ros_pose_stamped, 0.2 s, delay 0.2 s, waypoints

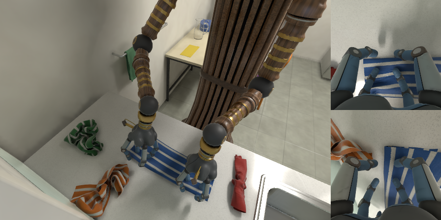R 720 -76 944, 40 5 -91, -74 61 -29, 70, tips 0 -45 179, 45 0 179, 0 45 179, -44 0 179. L 681 204 943, 40 6 -92, 74 -61 28, 70, tips 0 45 179, 45 0 179, 0 -45 179, -45 0 179. Camera 936 250 1701, -53 -40 -75, -61 79 0
right_pose: {position: {x: 0.7196, y: -0.0756, z: 0.9442}, orientation: {x: -0.435, y: 0.876, z: -0.068, w: 0.196}}
right_gripper: {position: 0.0698}
right_thumb: {thumb_x: 0.0000, thumb_y: -0.0447, thumb_z: 0.1788}
right_index: {index_x: 0.0449, index_y: 0.0001, index_z: 0.1789}
right_middle: {middle_x: 0.0000, middle_y: 0.0448, middle_z: 0.1791}
right_ring: {ring_x: -0.0442, ring_y: 0.0000, ring_z: 0.1785}
left_pose: {position: {x: 0.6809, y: 0.2035, z: 0.9433}, orientation: {x: 0.876, y: 0.437, z: 0.194, w: 0.065}}
left_gripper: {position: 0.0698}
left_thumb: {thumb_x: 0.0000, thumb_y: 0.0448, thumb_z: 0.1788}
left_index: {index_x: 0.0445, index_y: 0.0000, index_z: 0.1786}
left_middle: {middle_x: 0.0003, middle_y: -0.0446, middle_z: 0.1791}
left_ring: {ring_x: -0.0448, ring_y: -0.0001, ring_z: 0.1786}

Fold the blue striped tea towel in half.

right_pose: {position: {x: 0.7050, y: -0.0773, z: 0.9429}, orientation: {x: -0.435, y: 0.876, z: -0.068, w: 0.196}}
right_gripper: {position: 0.0693}
right_thumb: {thumb_x: 0.0000, thumb_y: -0.0448, thumb_z: 0.1787}
right_index: {index_x: 0.0450, index_y: 0.0001, index_z: 0.1788}
right_middle: {middle_x: 0.0000, middle_y: 0.0450, middle_z: 0.1790}
right_ring: {ring_x: -0.0443, ring_y: 0.0000, ring_z: 0.1785}
left_pose: {position: {x: 0.6669, y: 0.2016, z: 0.9422}, orientation: {x: 0.876, y: 0.437, z: 0.195, w: 0.065}}
left_gripper: {position: 0.0693}
left_thumb: {thumb_x: 0.0000, thumb_y: 0.0452, thumb_z: 0.1787}
left_index: {index_x: 0.0446, index_y: 0.0000, index_z: 0.1785}
left_middle: {middle_x: 0.0003, middle_y: -0.0447, middle_z: 0.1791}
left_ring: {ring_x: -0.0449, ring_y: -0.0001, ring_z: 0.1785}
